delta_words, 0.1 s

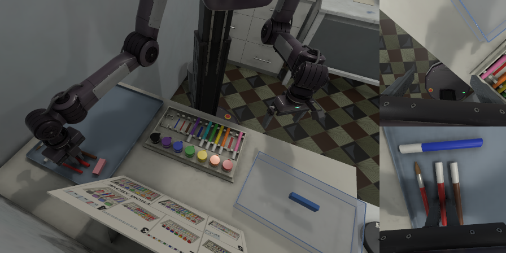R -376 652 314, 0 100 0, 44 0 90, 11. L 336 572 429, 0 100 0, -98 0 -22, 110. Base. Camera 670, 2 82 58, 100 -2 0

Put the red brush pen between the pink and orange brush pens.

R up 3 close 11 L right 0 B500500500
